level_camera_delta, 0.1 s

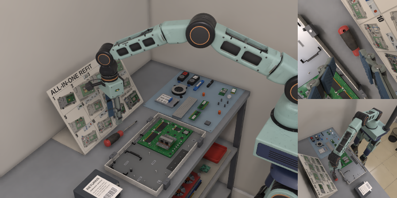R -167 939 1151, 1 100 0, -58 1 82, 50. Base. Camera 1077, -2 60 80, 100 3 0

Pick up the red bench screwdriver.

R484536500500478501500
